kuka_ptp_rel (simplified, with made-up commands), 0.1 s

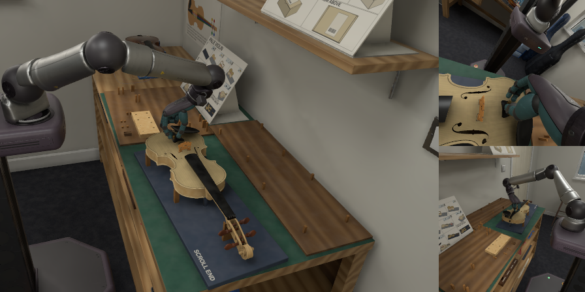R joints 47 63 58 73 -32 102 -146, 490 -132 139, 0 0 -100, -92 40 0, 12, tips 15 33 124, 24 61 125, 6 60 125, -10 40 66, -22 39 59. Torso joints 708. Base. Camera 150 -1195 775, 37 77 -52, 92 -39 8

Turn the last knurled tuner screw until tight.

PTP_REL {A1 -0.04, A2 -0.01, A3 -0.06, A4 -0.03, A5 0.03, A6 -0.01, A7 -0.02}
